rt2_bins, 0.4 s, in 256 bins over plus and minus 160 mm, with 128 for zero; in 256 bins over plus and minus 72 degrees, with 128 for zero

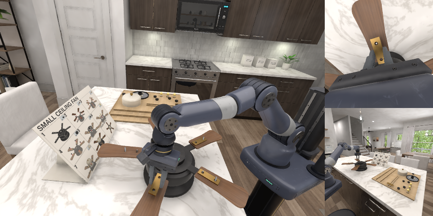R 717 13 154, 10 12 -99, 73 -69 -1, 25. Base. Camera 871 326 614, -38 -79 -47, -91 40 7

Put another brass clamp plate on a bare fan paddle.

0 128 128 115 128 128 128 220 128 128 128
